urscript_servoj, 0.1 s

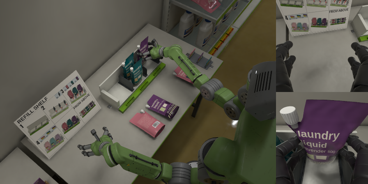R joints 18 12 51 37 39 -52 75, 784 -349 954, 87 2 -49, 3 -100 0, 78, tips 18 -48 146, 18 46 147, -18 46 147, -18 -44 147. L joints 28 -25 97 54 62 -108 91, 580 331 1063, 69 -16 -71, -23 -97 0, 124, tips 19 70 147, 18 -70 146, -18 -70 147, -18 70 146. Torso joints 681. Base. Camera 118 605 2195, 34 -45 -83, -80 -60 0
servoj([0.3162, 0.2097, 0.8932, 0.6538, 0.6729, -0.9011, 1.3070]) # right
rq_move(98) # right
set_thumb([0.018, -0.048, 0.146]) # right
set_index([0.018, 0.046, 0.147]) # right
set_middle([-0.018, 0.046, 0.147]) # right
set_ring([-0.018, -0.044, 0.147]) # right
servoj([0.4949, -0.4440, 1.6845, 0.9477, 1.0902, -1.8780, 1.5932]) # left
rq_move(4) # left
set_thumb([0.019, 0.070, 0.147]) # left
set_index([0.018, -0.070, 0.146]) # left
set_middle([-0.018, -0.070, 0.147]) # left
set_ring([-0.018, 0.070, 0.146]) # left
set_torso([0.681])
set_base([0.000, 0.000, 0.0000])

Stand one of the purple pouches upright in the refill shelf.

servoj([0.3254, 0.2061, 0.8680, 0.6573, 0.7024, -0.8740, 1.2614]) # right
rq_move(129) # right
set_thumb([0.018, -0.044, 0.146]) # right
set_index([0.018, 0.042, 0.147]) # right
set_middle([-0.018, 0.044, 0.147]) # right
set_ring([-0.018, -0.042, 0.146]) # right
servoj([0.4962, -0.4455, 1.6848, 0.9488, 1.0914, -1.8781, 1.5925]) # left
rq_move(3) # left
set_thumb([0.019, 0.070, 0.146]) # left
set_base([0.000, 0.000, -0.0002])
